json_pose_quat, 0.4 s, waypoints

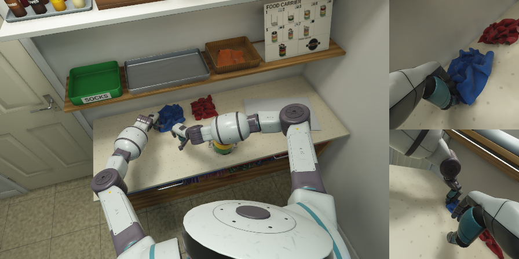R 750 27 925, 16 6 -99, 92 37 17, 42, tips 21 27 153, 30 89 155, 6 90 155. L 955 139 822, 7 -2 -100, -95 30 -7, 3, tips 22 -45 154, 30 -70 155, 6 -69 155. Base. Camera 19 110 2036, 56 -14 -81, -27 -96 -2
{"right": {"position": [0.750, 0.027, 0.925], "rotation": [0.047, 0.559, 0.825, 0.071], "gripper": 0.042, "thumb": [0.021, 0.027, 0.153], "index": [0.030, 0.089, 0.155], "middle": [0.006, 0.090, 0.155]}, "left": {"position": [0.955, 0.139, 0.822], "rotation": [0.023, -0.590, 0.806, -0.030], "gripper": 0.003, "thumb": [0.022, -0.045, 0.154], "index": [0.030, -0.070, 0.155], "middle": [0.006, -0.069, 0.155]}, "base": [0.000, 0.000, 0.000]}

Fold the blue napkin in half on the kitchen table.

{"right": {"position": [0.751, 0.027, 0.925], "middle": [0.006, 0.089, 0.155]}, "left": {"position": [0.956, 0.139, 0.818], "rotation": [0.024, -0.590, 0.806, -0.030], "gripper": 0.000, "thumb": [0.021, -0.055, 0.153], "index": [0.030, -0.060, 0.154], "middle": [0.006, -0.061, 0.155]}}
